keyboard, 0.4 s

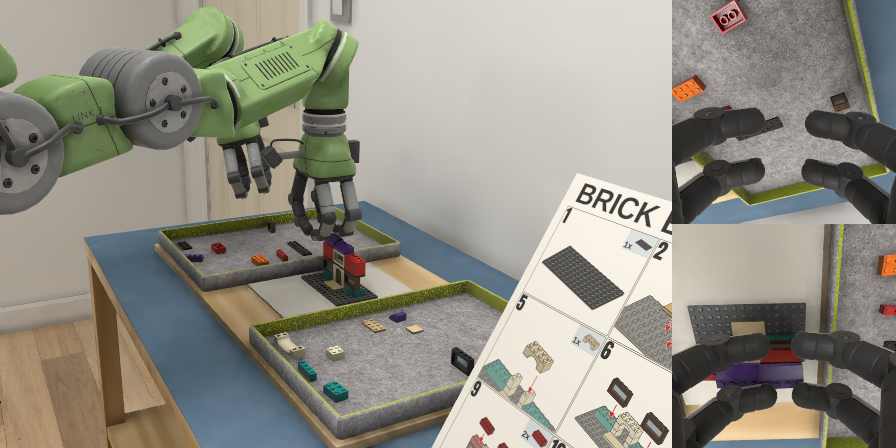R -14 341 1002, 0 100 0, -47 0 89, 12, tips 18 -15 131, 18 12 131, -18 12 131, -18 -13 130. L -125 324 1164, 24 97 1, -3 0 100, 23, tips 18 20 130, 18 -19 131, -18 -20 131, -18 20 131. Base. Camera 425, 0 31 95, 100 -1 0

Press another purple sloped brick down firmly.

R> f2 x12 thumb 0 5 0 index 0 -6 0 middle 0 -6 0 ring 0 6 0 L> x1
